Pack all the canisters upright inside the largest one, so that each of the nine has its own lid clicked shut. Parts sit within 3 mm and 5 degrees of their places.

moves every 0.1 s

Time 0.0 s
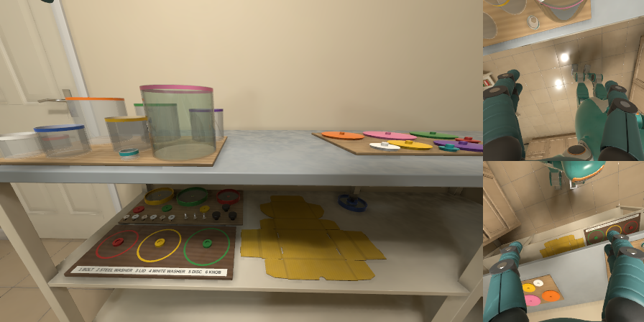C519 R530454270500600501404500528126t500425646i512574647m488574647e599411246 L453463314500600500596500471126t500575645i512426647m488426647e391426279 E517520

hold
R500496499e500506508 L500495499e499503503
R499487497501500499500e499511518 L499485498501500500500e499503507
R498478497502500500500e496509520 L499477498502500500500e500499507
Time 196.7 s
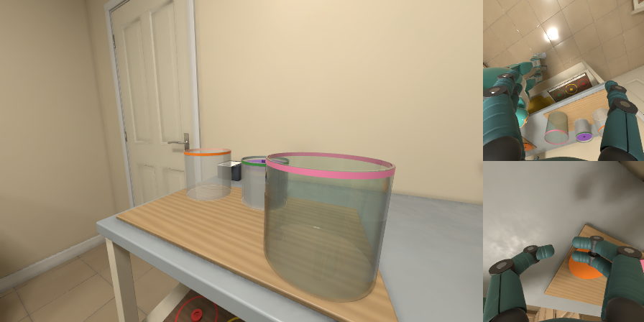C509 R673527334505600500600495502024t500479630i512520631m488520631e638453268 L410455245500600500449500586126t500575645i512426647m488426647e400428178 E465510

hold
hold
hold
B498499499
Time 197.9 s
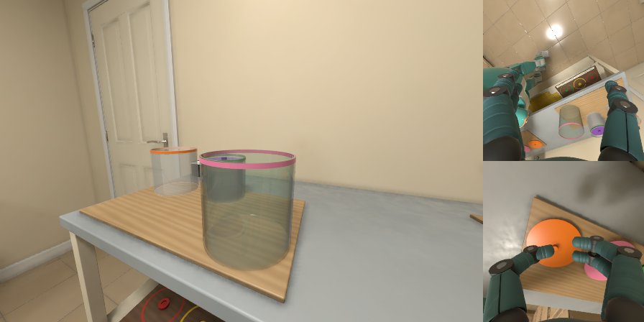C509 R673527334505600500600495502024t500479630i512520631m488520631e635453270 L410455245500600500449500586126t500575645i512426647m488426647e397428179 E465510

B443467486
B440466486
B439466485
B439466486
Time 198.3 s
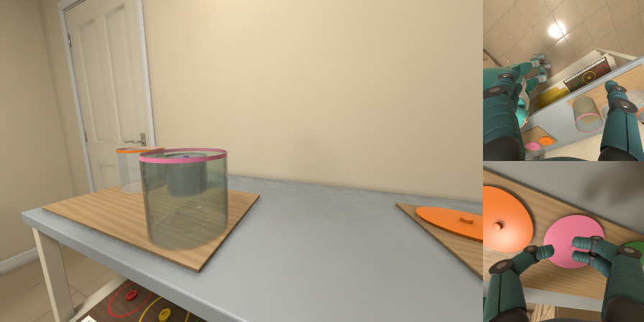C509 R673527334505600500600495502024t500479630i512520631m488520631e635453270 L410455245500600500449500586126t500575645i512426647m488426647e397428179 E465510

B441467486
B443468486
B447470487
B450472488
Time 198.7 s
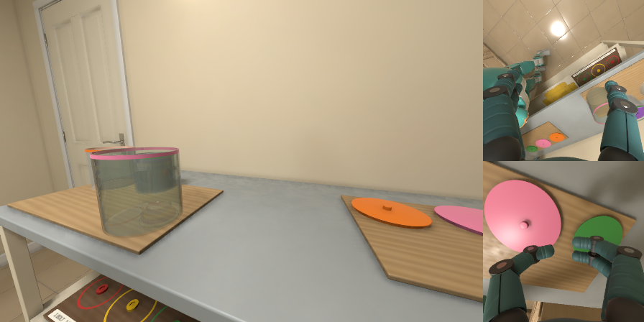C509 R673527334505600500600495502024t500479630i512520631m488520631e635453270 L410455245500600500449500586126t500575645i512426647m488426647e397428179 E465510

B456475490
B463478491
B469482493
B477487494
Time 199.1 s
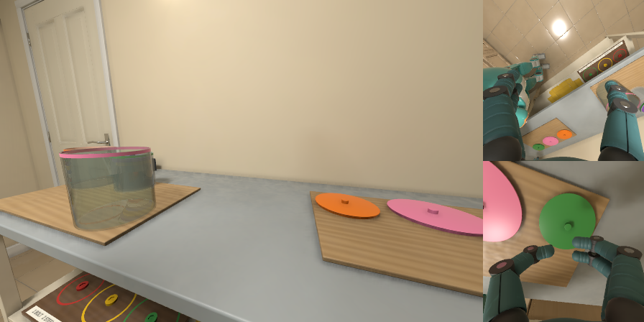C509 R673527334505600500600495502024t500479630i512520631m488520631e637453269 L410455245499600500449500586126t500575645i512426647m488426647e398428178 E465510

B484491496
B492496498
hold
hold
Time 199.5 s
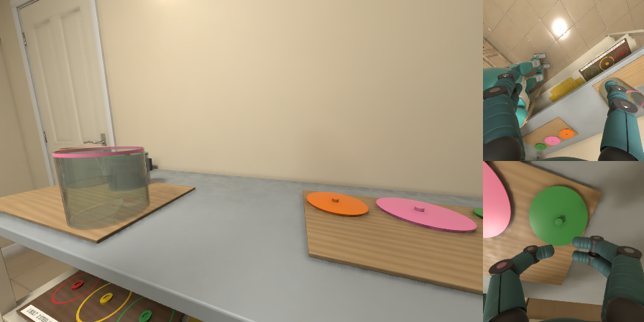C509 R673527334505600500600495502024t500479630i512520631m488520631e638453268 L410455245499600500449500586126t500575645i512426647m488426647e400428178 E465510

hold
hold
hold
hold
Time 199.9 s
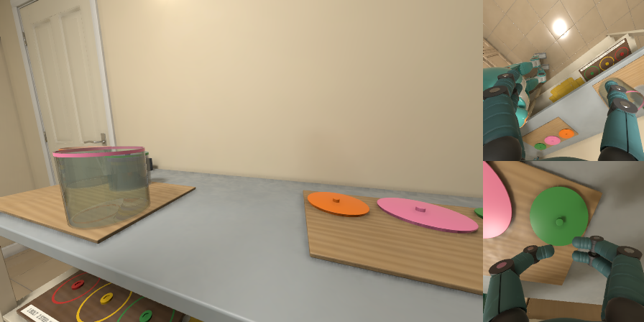C509 R673527334505600500600495502024t500479630i512520631m488520631e638453268 L410455245500600500449500586126t500575645i512426647m488426647e400428178 E465510

R500500500
hold
hold
R500507502500501500500
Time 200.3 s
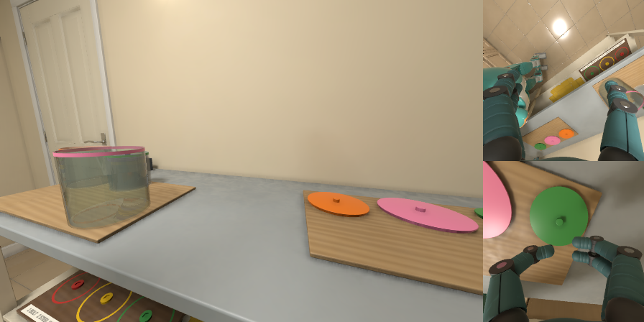C509 R673527334505600500600495501024t500479630i512520631m488520631e638453268 L410455245500600500449500586126t500575645i512426647m488426647e400428178 E465510

R499515504500502500500
R497524507500503500500
R497532509500504500500
R498534508500504500500
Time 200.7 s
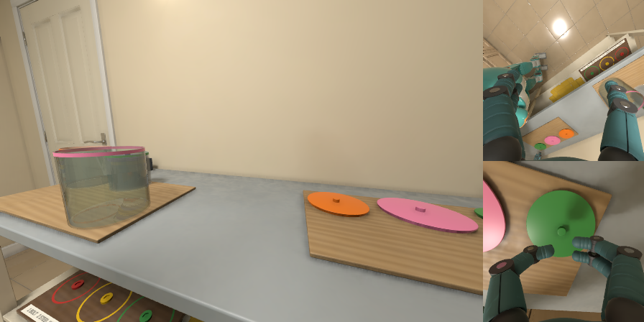C509 R672539337505600499600495496024t500479630i512520631m488520631e637455274 L410455245500600500449500586126t500575645i512426647m488426647e400428178 E465510

R499530505
R499522502500501499500
R499514501
R500507500
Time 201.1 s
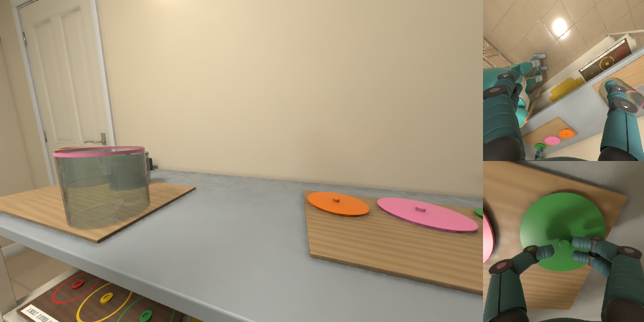C509 R672547338505600499600495495024t500479630i512520631m488520631e635457280 L410455245500600500449500586126t500575645i512426647m488426647e400428178 E465510

hold
Re499498501
R500500500
hold
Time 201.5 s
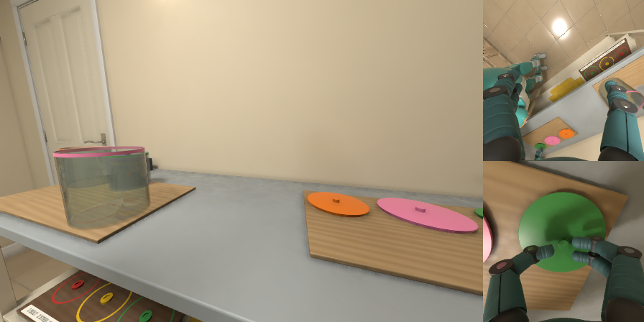C509 R672548338505600499600495495024t500479630i512520631m488520631e635457280 L410455245500600500449500586126t500575645i512426647m488426647e400428178 E465510

hold
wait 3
R500501499
R500503499501500500500e498497502
R500505499e497497504
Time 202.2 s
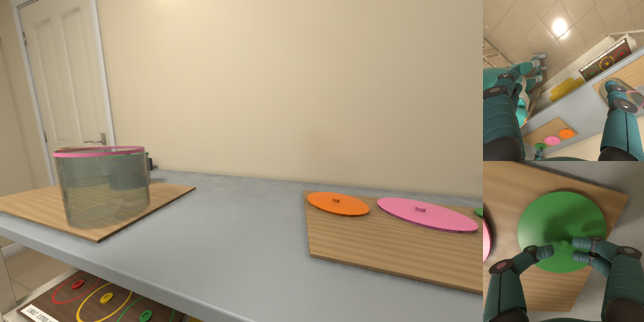C509 R672548338505600500600495495024t500479630i512520631m488520631e634456281 L410455245500600500449500586126t500575645i512426647m488426647e400428178 E465510

R500505500e497499505
R500505500
R500506499
R500506500
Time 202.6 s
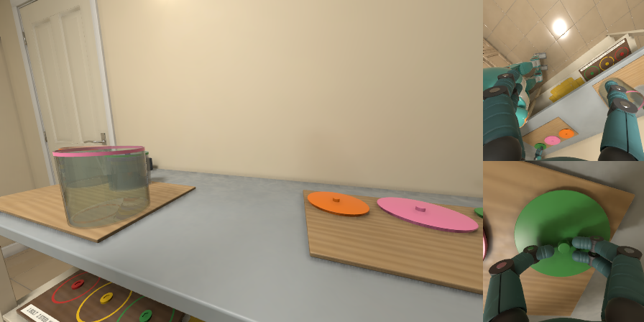C509 R672551337505600500600495495024t500479630i512520631m488520631e633456282 L410454245500600500449500586126t500575645i512426647m488426647e400428178 E465510

R500505500
Re497498505
R500501500
hold
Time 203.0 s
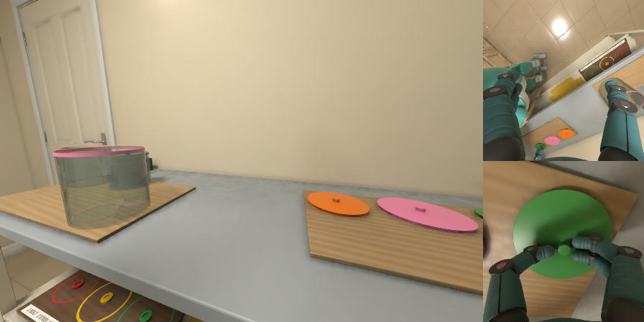C509 R672552337505600500600495495024t500479629i512520631m488520631e632456284 L410455245500600500449500586126t500575645i512426647m488426647e400428178 E465510

hold
hold
Rt500506500i500495500m500494500
hold
Ri500495500
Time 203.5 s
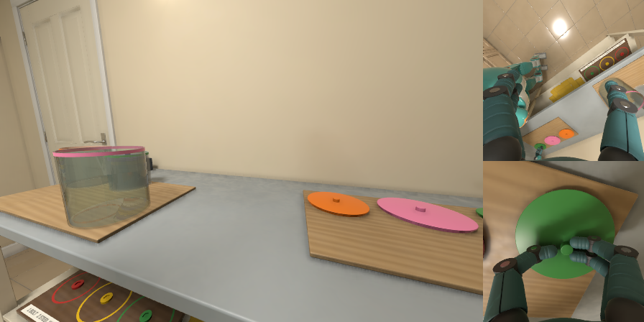C509 R672552337505600500600495495015t500484629i512516631m488515631e632456284 L410455245500600500449500586126t500575645i512426647m488426647e400428178 E465510

Rt500503500i500495500m500494499
Rt500502500i500495500m500494499
Rt500502500i500495500m500497500
Rt500499500i500499500m500499500
Rt500506496i500495497m500494497
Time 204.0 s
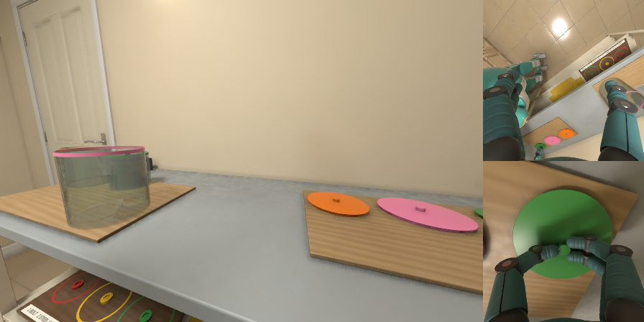C509 R672552337505600500600495495010t500485629i512512631m488511631e632456284 L410455245500600500449500586126t500575645i512426647m488426647e400428178 E465510

Rt500512491i500490493m500489493
Rt500512492m500490494
Rt500513493i500489494m500489494
R500497500
R499493500
R497486500e503494492
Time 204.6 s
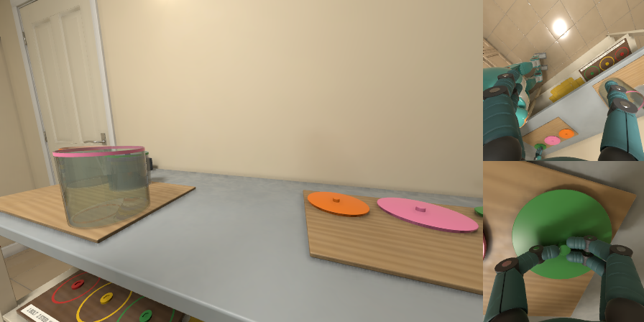C509 R672551338505600500600495495008t500486629i512512631m488511631e633455283 L410455245500600500449500586126t500575645i512426647m488426647e400428178 E465510

R491479501
R475474502
R459473505500500501500t500513492i500488493m500488493
R449473507t500515491i500486492m500486492
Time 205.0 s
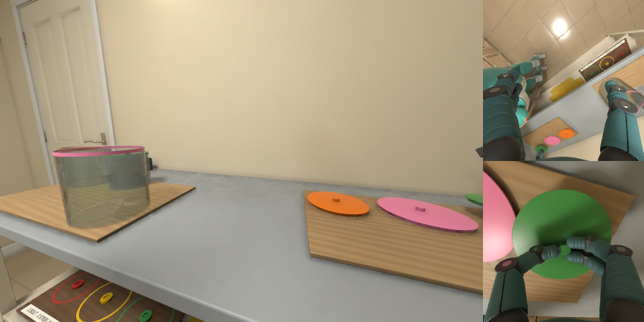C509 R662540339505600500600495495008t500486629i512512631m488511631e635450275 L410454245500600500449500586126t500575645i512426647m488426647e400428178 E465510

R443473508t500516489i500485490m500485490
R441474508t500517489i500484490m500484490
R441475508e500496497
R441476508e499499502
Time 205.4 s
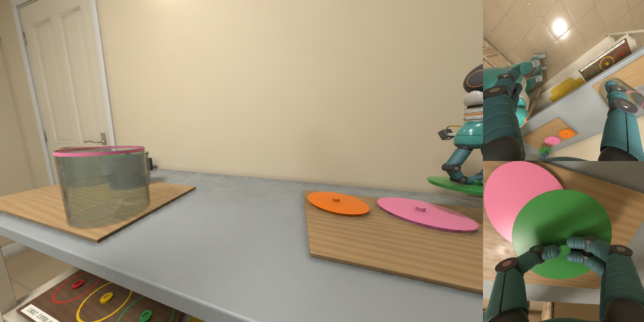C509 R637529342505600500600495495008t500486629i512512631m488511631e635446271 L410455245500600500449500586126t500575645i512426647m488426647e400428178 E465510

R441476508500501500500e498500507
R440477507
R440477508
R440479508
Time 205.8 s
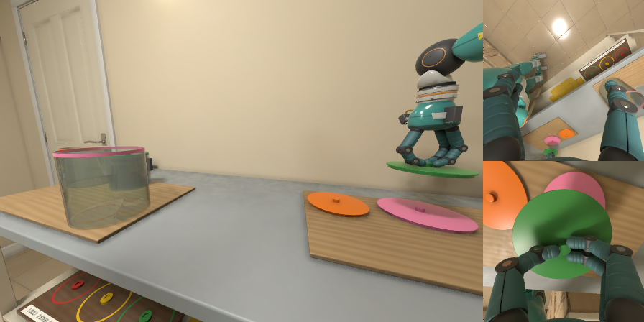C509 R614520344505600500600495494008t500486629i512512631m488511631e633446276 L410455245500600500449500586126t500575645i512426647m488426647e400428178 E465510

R440479508
R439479508
R439479508
R441481507
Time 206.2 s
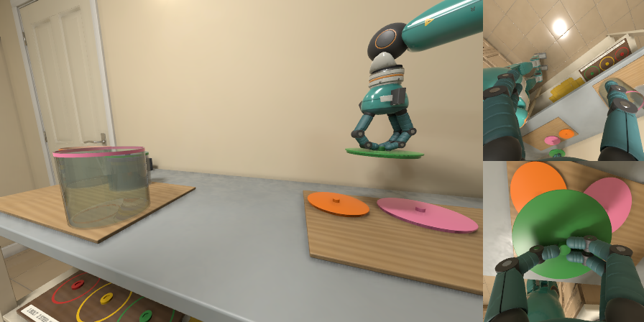C509 R588510348505600500600495494008t500486629i512512631m488511631e627449289 L410455245500600500449500586126t500575645i512426647m488426647e400428178 E465510

R445482507
R452485506
R461488505
R473492503
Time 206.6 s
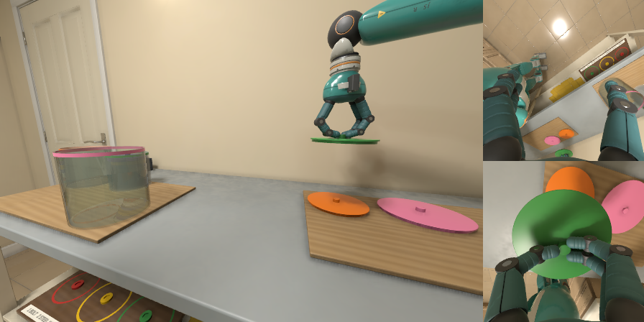C509 R564503350505600500600495494008t500486629i512512631m488511631e617452302 L410455245500600500449500586126t500575645i512426647m488426647e400428178 E465510

R484495502
R493498501
R498499501
hold
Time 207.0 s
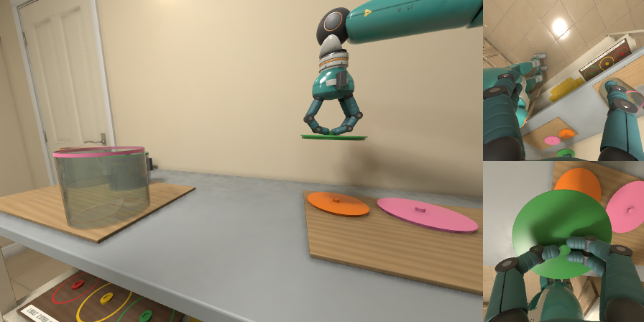C509 R560501351505600500600495494008t500486629i512512631m488511631e614452305 L410455245500600500449500586126t500575645i512426647m488426647e400428178 E465510

R500500500
hold
hold
hold
R500501500
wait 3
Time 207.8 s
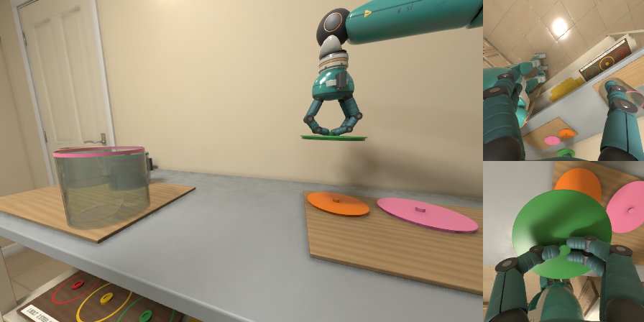C509 R560501351505600500600495494008t500486629i512512631m488511631e614452305 L410455245500600500449500586126t500575645i512426647m488426647e400428178 E465510

B502501500
B506504501
B512508502
B519512503
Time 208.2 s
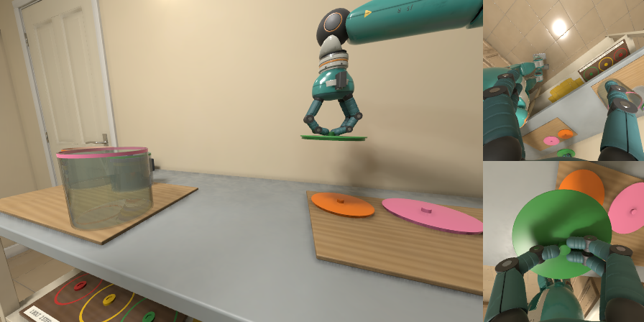C509 R559502351504600500600496494008t500486629i512512631m488511631e615452304 L410455245499600500449499586126t500575645i512426647m488426647e401428178 E465510

B525515504
B530519505
B535522506
B541525507
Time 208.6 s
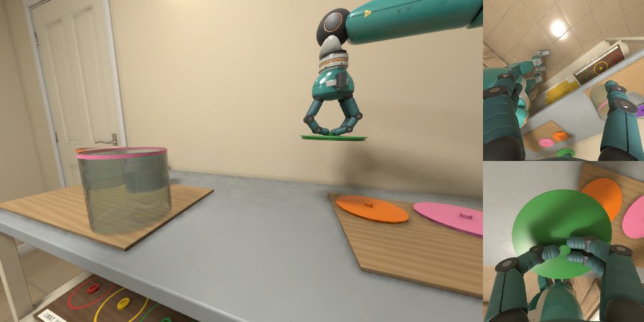C509 R559502351504600500600496494008t500486629i512512631m488511631e617452304 L410455245499600500449499586126t500575645i512426647m488426647e402428177 E465510

B546528508
B549531508
B552533509
B555535509
